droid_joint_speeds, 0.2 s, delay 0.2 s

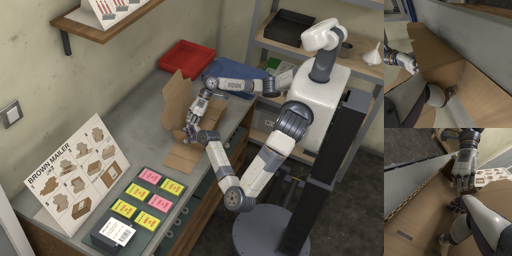R joints 36 16 -41 80 64 -73 -67, 550 -26 17, 18 4 -98, -11 99 2, 71, tips 13 4 124, 20 89 125, 4 91 125, -13 93 121, -27 91 108. L joints 12 33 -39 111 18 -45 -58, 536 129 30, 79 22 -58, -12 97 21, 0, tips 16 -41 122, 20 -55 124, 4 -53 125, -12 -52 121, -28 -54 109. Torso joints 791. Base. Camera -47 1267 1346, 31 -65 -69, -88 -48 5

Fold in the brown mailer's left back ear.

[0.01, -0.01, 0.00, -0.02, 0.00, 0.00, -0.01, 0.24, 0.000, 0.000, 0.000, 0.000, 0.000, 0.000, 0.000, 0.000, 0.000, 0.000, 0.000, 0.000, 0.000, 0.000, 0.000, -0.02, -0.03, -0.02, -0.09, -0.02, 0.09, -0.02, 1.00, 0.000, 0.000, 0.000, 0.000, 0.000, 0.000, 0.000, 0.000, 0.000, 0.000, 0.000, 0.000, 0.000, 0.000, 0.000, 0.000, 0.000, 0.000, 0.00]
